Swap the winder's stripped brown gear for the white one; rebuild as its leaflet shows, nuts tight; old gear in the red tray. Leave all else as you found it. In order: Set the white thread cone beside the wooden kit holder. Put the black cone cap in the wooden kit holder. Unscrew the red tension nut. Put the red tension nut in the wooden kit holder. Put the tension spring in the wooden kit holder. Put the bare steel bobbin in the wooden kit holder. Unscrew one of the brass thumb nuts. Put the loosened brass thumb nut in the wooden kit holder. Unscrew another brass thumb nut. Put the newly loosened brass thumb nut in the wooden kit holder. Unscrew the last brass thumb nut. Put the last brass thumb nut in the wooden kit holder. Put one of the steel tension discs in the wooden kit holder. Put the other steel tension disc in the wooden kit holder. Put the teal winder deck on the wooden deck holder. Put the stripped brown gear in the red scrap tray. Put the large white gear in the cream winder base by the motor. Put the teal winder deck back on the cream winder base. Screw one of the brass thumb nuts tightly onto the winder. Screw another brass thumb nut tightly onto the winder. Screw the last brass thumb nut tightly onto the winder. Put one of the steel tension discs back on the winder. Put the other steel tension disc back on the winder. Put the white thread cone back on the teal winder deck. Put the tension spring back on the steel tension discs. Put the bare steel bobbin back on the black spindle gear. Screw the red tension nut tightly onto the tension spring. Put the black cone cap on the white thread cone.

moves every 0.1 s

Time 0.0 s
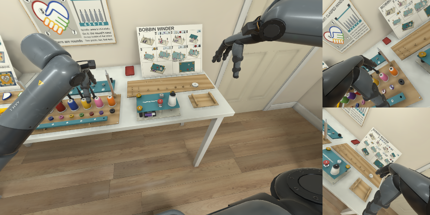C545 R559560362500600501472499596096t517487622i529606624m506607625r482607621e615515262 L428583353500600499528499404096t517513622i529394623m506393625r482393621e393581263 E485546

hold
R500498500 L500498500
R500494500e500494500 L500494500e500494500
R500488500e500486500 L500487500e500487500
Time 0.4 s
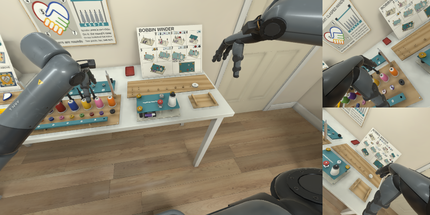C545 R559559362500600501472499596096t517487622i529606624m506607625r482607621e615516262 L428582353500600499528499404096t517513622i529394623m506393625r482393621e394582263 E485546

R500482499e500481500 L500481499e500481499
R500477499e500479500 L500477499e500478500
R500472500e500479501 L500473500e500476502
R500475500e500480500 L499476500e500478501
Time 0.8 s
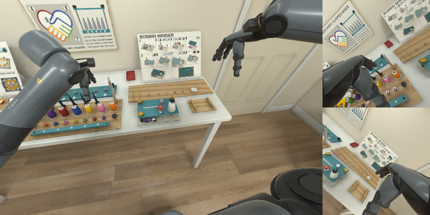C545 R559558362500600501472499596096t517487622i529606623m506607625r482607621e615516262 L428581353500600500528500404096t517513622i529394623m506393625r482393621e394582264 E485546

R500480500e500480500 L500480500e500480500
R500481500e500480500 L500480500e500480500
R500480500e500480500 L500479500e500480500
R500479500e500480500 L500480500e500480500
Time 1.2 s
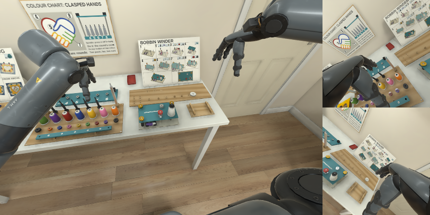C545 R559558362500600501472499596096t517487622i529606623m506607625r482607621e615516262 L428581353500600499528499404096t517513622i529394623m506393625r482393621e394581264 E485546

R500481500e500480500 L500481500e500481500
R500481500e500480500 L500481500e500481500
R500481500e500480500 L500481500e500481499
R500480500e500480500 L500480500e500480500
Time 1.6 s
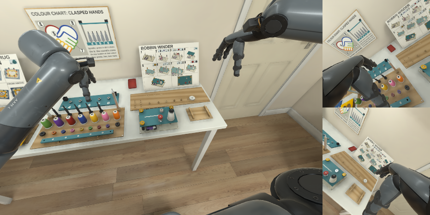C545 R559558362500600501472499596096t517487622i529606624m506607625r482607621e615516262 L428581353500600499528499404096t517513622i529394623m506393625r482393621e394582264 E485546

R500480499e500480500 L500480500e500480500
R500479499e500480500 L500479499e500480500
R500479500e500480500 L500480499e500480500
R500483500e500480500 L500483500e500481499
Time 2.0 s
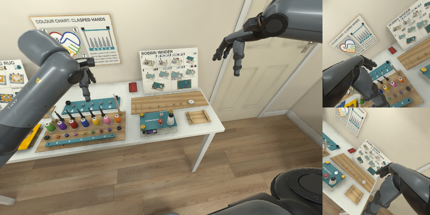C545 R559558362500600501472499596096t517487622i529606623m506607625r482607621e615516262 L428581353500600499528499404096t517513622i529394623m506393625r482393621e394582264 E485546

R500489500e500481499 L500488500e500484497
R500495500e500489499
L500499500
hold
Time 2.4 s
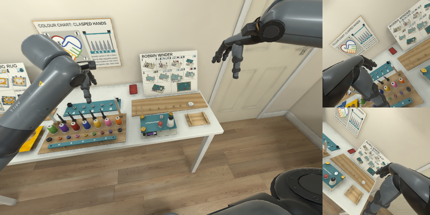C545 R559560362500600500472499596096t517487622i529606623m506607625r482607621e615515262 L428583353500600499528499404096t517513622i529394623m506393625r482393621e394582263 E485546

hold
hold
L493499493
L485499486
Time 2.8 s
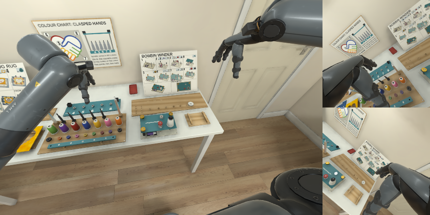C545 R559560362500600500472499596096t517487622i529606623m506607625r482607621e614515261 L426583351500600499528499404096t517513622i529394623m506393625r482393621e393582262 E485546

L477500480
L472500475
L467500470
L464499467
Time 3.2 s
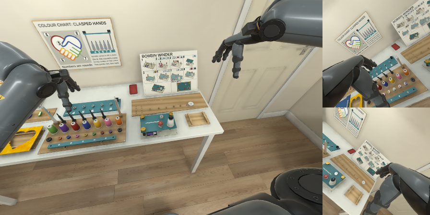C545 R559560362500600500472499596096t517487622i529606623m506607625r482607621e615515262 L413583340500600500528500404096t517513622i529394623m506393625r482393621e387584249 E485546

L463499466
L463499467
L463500467
L463500466
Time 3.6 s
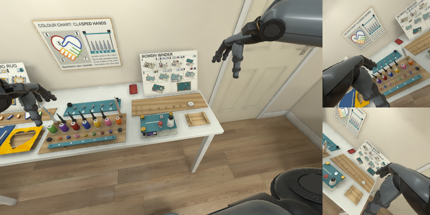C545 R559560362500600500472499596096t517487622i529606623m506607625r482607621e615515262 L397583324501600500528500404096t517513622i529394623m506393625r482393621e382586231 E485546

L463500466
L464500467
L467500470
L471500474499499501500
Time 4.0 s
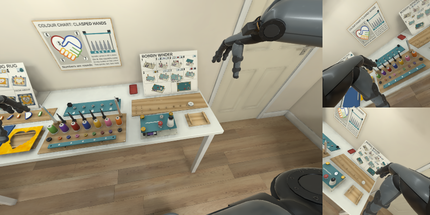C545 R559560362500600500472499596096t517487622i529606623m506607625r482607621e615515262 L382583310501600500527500404096t517513622i529394623m506393625r482393621e383589216 E485546

L477500480
L484500486
L492500493
hold
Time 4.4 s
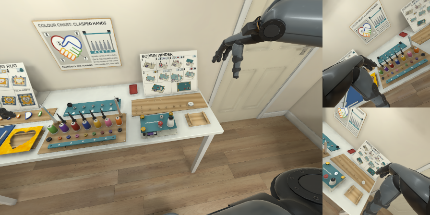C545 R559560362500600501472499596096t517487622i529606623m506607625r482607621e615515262 L376583305500600500528500404096t517513622i529394623m506393625r482393621e385590211 E485546

hold
hold
hold
R498503500
R496510501498499499500
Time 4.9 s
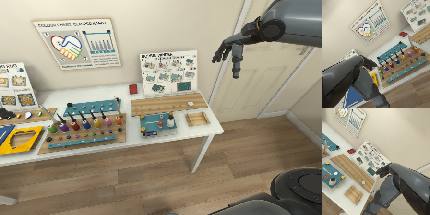C545 R558560362500600501472499596096t517487622i529606623m506607625r482607621e615515262 L376583305500600500528500404096t517513622i529394623m506393625r482393621e385590211 E485546

R494517502497498498500
R490524503496498498500
R486530502496497497500
R483534502496496496500
